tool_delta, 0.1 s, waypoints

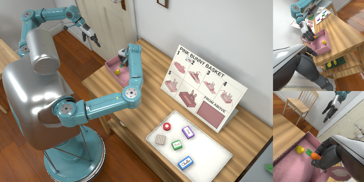R -172 1177 1009, -1 100 2, -59 -2 81, 19, tips 15 29 124, 21 63 125, 4 63 125. L -385 1136 1160, -1 100 0, -87 -1 49, 72, tips 15 12 123, 16 -106 123, 7 -44 75. Base. Camera 1268, -7 83 56, 100 8 0

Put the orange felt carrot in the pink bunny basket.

R500499534500500501486t502513496i500492497m500495498 L501500500500500501499t500500500i500501501m500500501 B500500500
